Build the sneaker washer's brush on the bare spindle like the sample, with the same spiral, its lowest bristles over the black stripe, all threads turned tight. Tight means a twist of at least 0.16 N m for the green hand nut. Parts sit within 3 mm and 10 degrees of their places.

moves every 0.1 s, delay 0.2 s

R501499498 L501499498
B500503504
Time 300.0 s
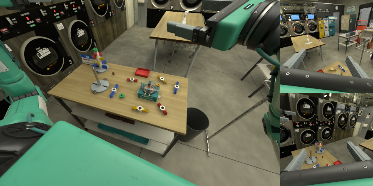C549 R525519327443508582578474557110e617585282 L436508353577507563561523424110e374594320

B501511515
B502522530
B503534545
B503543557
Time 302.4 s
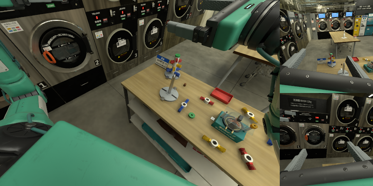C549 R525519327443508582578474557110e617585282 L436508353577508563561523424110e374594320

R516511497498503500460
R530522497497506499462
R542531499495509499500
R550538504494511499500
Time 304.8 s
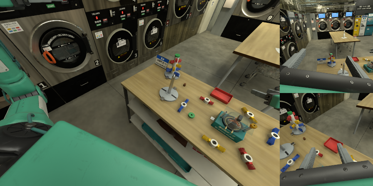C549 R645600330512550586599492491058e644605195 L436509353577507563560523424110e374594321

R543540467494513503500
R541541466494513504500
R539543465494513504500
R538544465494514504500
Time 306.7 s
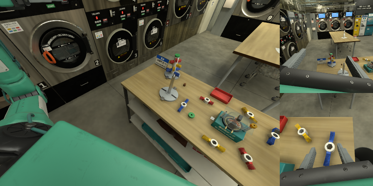C549 R688645299538569561585500447058e639606176 L436508353577508563560523424110e373594321

hold
R502505501
R504513502
R507523504500499500500
R509529507
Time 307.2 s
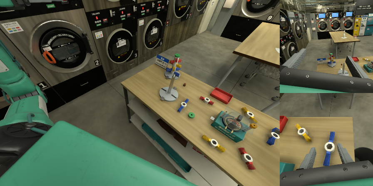C549 R689647299538569561585500447058e638607177 L436508353577508563560523424110e374594321

R510529509500499500500
R508524509
R506518508
R504513506
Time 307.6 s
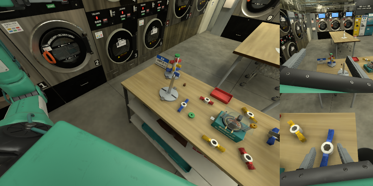C549 R693659303537570561586500448058e637613183 L436508353577508563560523424110e373594321

R502506503
hold
hold
R500499499
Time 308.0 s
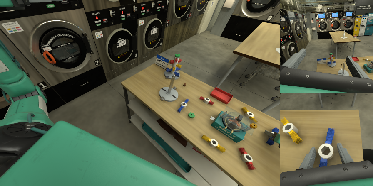C549 R694663304537570561586500448058e636615186 L436508353577508563560523424110e373594321

R500499499500500500460
R500499499500500500460
R499499499500500500460
R499499499500500500490
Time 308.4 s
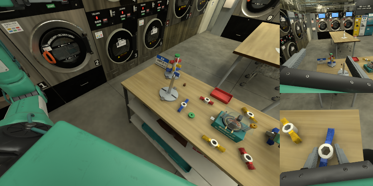C549 R694663304537570561586500448037e636615186 L436508353577508563560523424110e373594321

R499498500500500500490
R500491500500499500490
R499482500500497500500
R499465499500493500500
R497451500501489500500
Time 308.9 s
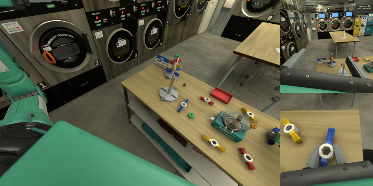C549 R694660305536570562587500450036e637613185 L436508353577508563560523424110e373594321

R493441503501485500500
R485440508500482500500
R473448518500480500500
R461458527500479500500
